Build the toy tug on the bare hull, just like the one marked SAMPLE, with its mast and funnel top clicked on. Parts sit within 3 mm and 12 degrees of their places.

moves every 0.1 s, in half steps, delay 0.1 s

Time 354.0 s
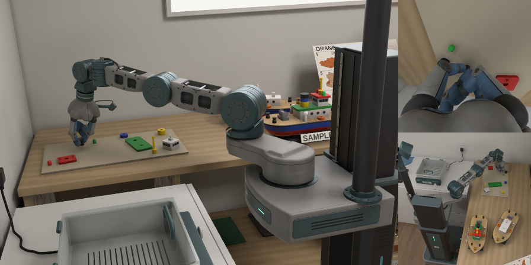C519 R389626624478597513449500414009t500491657i477500597m500519661r514500630e467576585

R545474472
R558484466
R562496461
R557512463
R547522469
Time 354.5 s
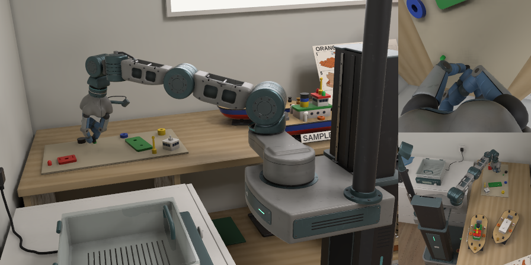C519 R403622617478596514449500414009t500491657i477500597m500519661r514500630e482570584

R531530476
R519532486
R508528493e512524500
R503518499
R500510500
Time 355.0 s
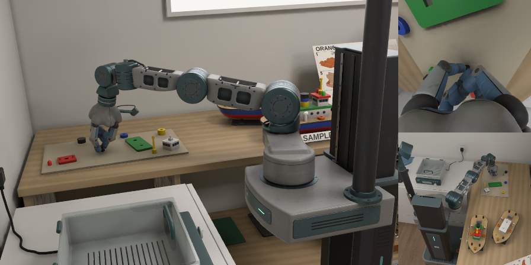C519 R409630612478597513449500414009t500491657i477500597m500519661r514500630e491574583

R500504500t500499501
hold
hold
Rt500502500
Rt500501499m500500499
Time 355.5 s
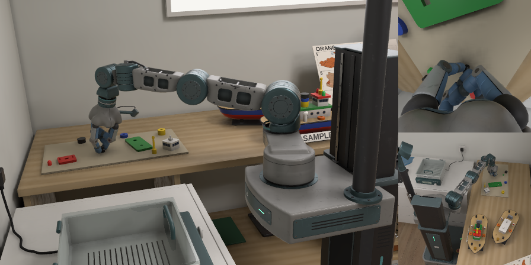C519 R409630612478597513449500414010t500489658i477500597m500518661r514500630e491574583

Rt500496500m500503500
Rt500496500
Rt500496500m500503500
Rt500496500m500504501
Rt500496499m500505501
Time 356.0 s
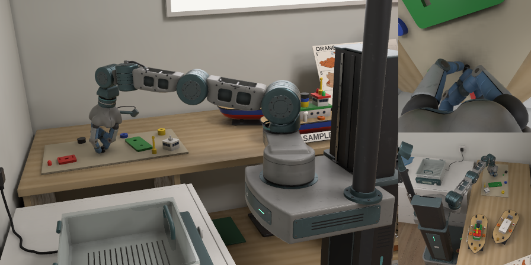C519 R409630612478597513449500414016t500484658i477500597m500519660r514500630e491574583

Rt500496499m500507502
Rt500496499
Rt500496500
Rt500495500
Rt500494501m500505502
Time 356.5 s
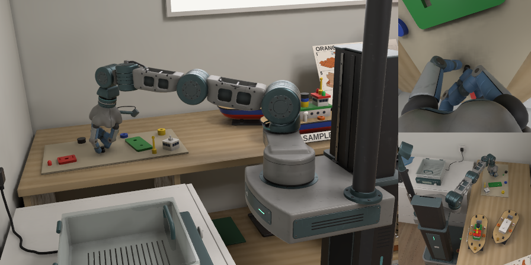C519 R409630612478597513449500414023t500478657i477500597m500520660r514500630e491574583

Rt500494501m500504502
hold
hold
R499490497m500505502
R501468498m500506502
R501452498m500503500
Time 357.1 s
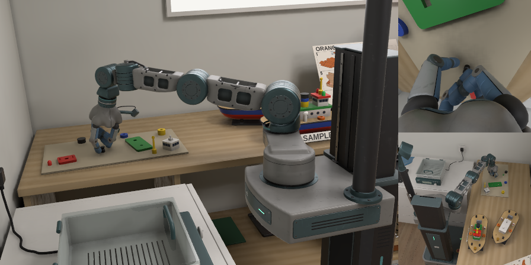C519 R409630612478597513449500414031t500472658i477500597m500522661r514500630e491574583

R504448497t500501499m500503500
R503462499m500503500
R502482501t500501499m500503500
R500496500t500501500m500503500
Rm500503500
